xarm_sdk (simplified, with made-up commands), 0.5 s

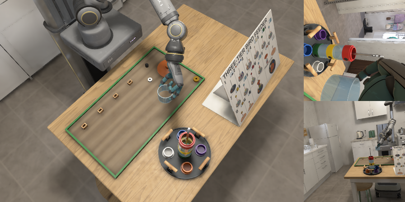R 529 -65 244, -22 -61 -76, 94 -33 -1, 36, tips 13 6 105, 13 71 106, 6 37 53. Base. Camera 811 -401 1001, -35 32 -88, 76 65 -7
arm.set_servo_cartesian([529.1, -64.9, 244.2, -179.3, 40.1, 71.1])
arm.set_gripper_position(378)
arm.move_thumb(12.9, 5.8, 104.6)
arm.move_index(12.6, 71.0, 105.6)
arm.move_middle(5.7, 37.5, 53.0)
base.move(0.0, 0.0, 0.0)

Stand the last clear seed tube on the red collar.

arm.set_servo_cartesian([637.9, -109.3, 320.4, -180.0, 40.1, 91.8])
arm.set_gripper_position(218)
arm.move_thumb(13.0, 13.7, 104.6)
arm.move_index(13.0, 63.5, 105.5)
base.move(-0.2, -0.1, 0.0)
